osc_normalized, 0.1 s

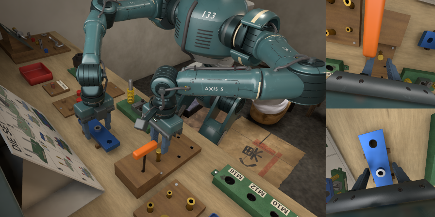R 541 7 28, 0 1 -100, -100 -1 0, 64. L 464 221 85, 0 0 -100, -3 -100 0, 34. Base. Camera 796 547 573, -57 -55 -61, -74 67 7

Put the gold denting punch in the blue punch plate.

[0.001, 0.000, -0.004, 0.000, 0.000, 0.000, 0.57, 0.000, 0.000, 0.000, 0.000, 0.000, 0.000, 0.39, 0.000, 0.000, 0.000]
